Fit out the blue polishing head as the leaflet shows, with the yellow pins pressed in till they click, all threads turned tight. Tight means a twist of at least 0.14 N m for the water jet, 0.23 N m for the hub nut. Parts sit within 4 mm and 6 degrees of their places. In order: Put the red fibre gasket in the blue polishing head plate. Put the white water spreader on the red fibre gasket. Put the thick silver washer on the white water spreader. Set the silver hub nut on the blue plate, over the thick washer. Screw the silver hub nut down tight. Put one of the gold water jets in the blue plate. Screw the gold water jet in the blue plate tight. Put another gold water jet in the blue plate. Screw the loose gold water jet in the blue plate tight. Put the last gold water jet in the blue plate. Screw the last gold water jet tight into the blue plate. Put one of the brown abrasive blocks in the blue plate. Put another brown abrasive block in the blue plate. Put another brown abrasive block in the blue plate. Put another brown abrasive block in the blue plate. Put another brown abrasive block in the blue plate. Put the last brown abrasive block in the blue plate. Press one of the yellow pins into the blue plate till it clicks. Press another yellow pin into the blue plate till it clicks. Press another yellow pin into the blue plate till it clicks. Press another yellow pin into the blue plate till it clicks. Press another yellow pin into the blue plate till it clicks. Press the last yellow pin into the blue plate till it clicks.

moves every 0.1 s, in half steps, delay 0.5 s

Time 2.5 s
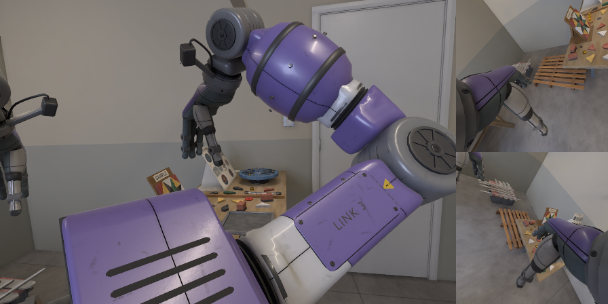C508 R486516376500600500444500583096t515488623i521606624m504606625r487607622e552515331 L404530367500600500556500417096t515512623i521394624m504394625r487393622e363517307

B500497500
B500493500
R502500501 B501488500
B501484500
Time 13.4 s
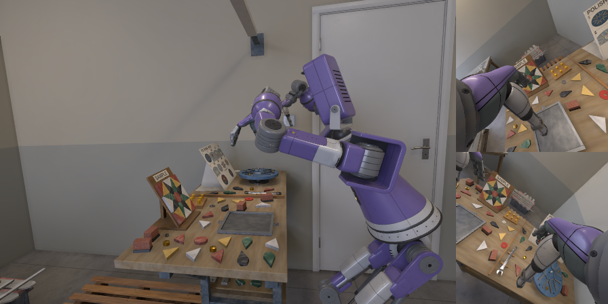C508 R567516617500600500401500515096t515488623i521606624m504606625r487607622e645515635 L518530550500600500599500485096t515512623i521394624m504394625r487393622e535517481

B501480509
B501482509
B501483508
B500484507
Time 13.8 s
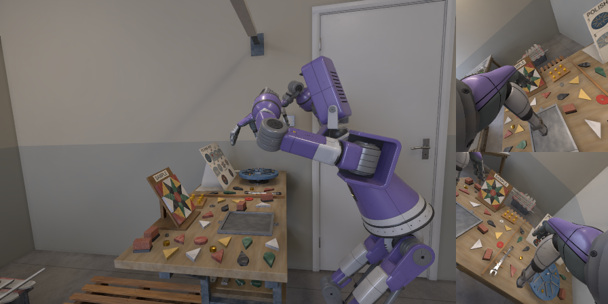C508 R565516625500600500401500512096t515488623i521606624m504606625r487607622e642515646 L518530556500600500599500488096t515512623i521394624m504394625r487393622e537517488

B500484507
B500486506
B501488506
B501489505
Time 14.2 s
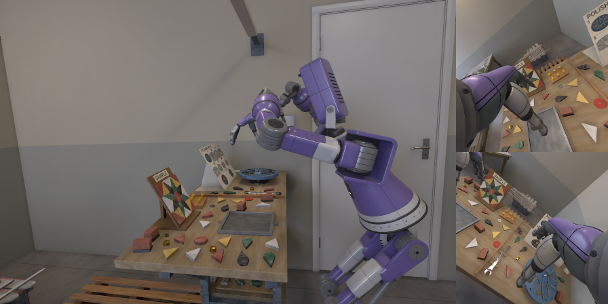C508 R563516631500600500400500509096t515488623i521606624m504606625r487607622e639515654 L518530561500600500600500491096t515512623i521394624m504394625r487393622e538517493

B501490505
B500491504
B500493503
B500495502
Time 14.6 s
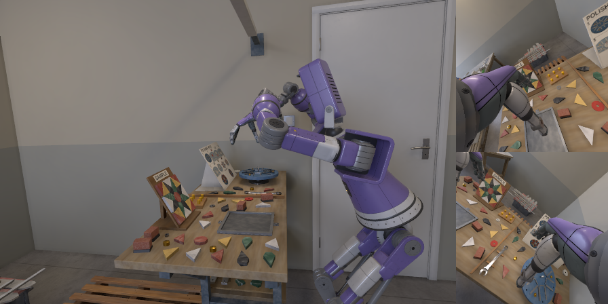C508 R561516636500600500400500507096t515488623i521606624m504606625r487607622e637515660 L518530566500600500600500493096t515512623i521394624m504394625r487393622e539517497

B500496502
B500497502
hold
hold
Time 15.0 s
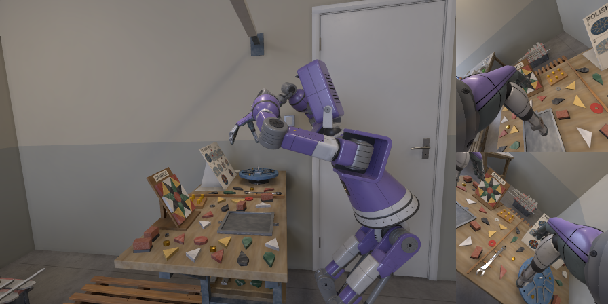C508 R560516639500600500400500506096t515488623i521606624m504606625r487607622e636515663 L517530568500600500600500494096t515512623i521394624m504394625r487393622e540517500

hold
hold
Ri499500500m500493500r500499500
Ri497500500m500467494r500480501
